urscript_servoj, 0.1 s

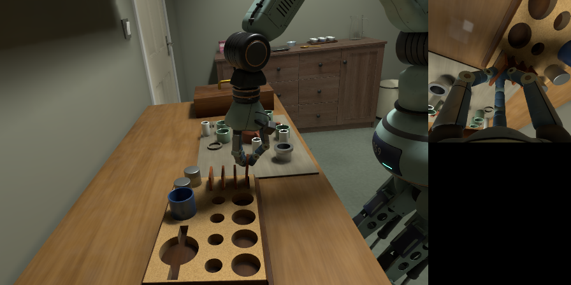R joints -19 28 101 -7 39 29, 474 160 100, 7 -1 -100, 99 -8 7, 2, tips 0 -12 146, 6 5 144, -6 4 145. Torso joints 255. Base. Camera 520 782 437, 3 -91 -41, -99 1 -11
servoj([-0.3307, 0.4845, 1.7665, -0.1280, 0.6847, 0.4995])
rq_move(252)
set_thumb([0.000, -0.012, 0.146])
set_index([0.006, 0.005, 0.144])
set_middle([-0.006, 0.004, 0.145])
set_torso([0.255])
set_base([0.000, 0.000, 0.0000])

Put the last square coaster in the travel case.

servoj([-0.3217, 0.5028, 1.7285, -0.0940, 0.7356, 0.4460])
rq_move(255)
set_thumb([0.000, 0.002, 0.139])
set_index([-0.007, -0.004, 0.136])
set_middle([0.007, -0.007, 0.136])
